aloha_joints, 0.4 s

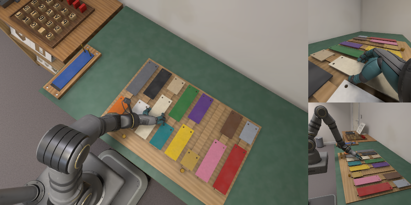R joints -9 21 4 138 65 -52 33, 478 -36 873, 72 3 -69, 14 -98 11, 52, tips 13 6 104, 18 69 105, 3 73 105. Torso joints 510. Base. Camera 246 -152 1702, 30 17 -94, 58 -81 4
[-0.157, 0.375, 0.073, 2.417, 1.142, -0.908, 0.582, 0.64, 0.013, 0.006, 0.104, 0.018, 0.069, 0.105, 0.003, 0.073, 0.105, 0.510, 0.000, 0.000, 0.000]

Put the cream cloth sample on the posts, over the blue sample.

[-0.157, 0.367, 0.073, 2.417, 1.148, -0.904, 0.573, 0.44, 0.012, 0.014, 0.105, 0.018, 0.067, 0.105, 0.003, 0.072, 0.105, 0.510, 0.000, 0.000, 0.000]
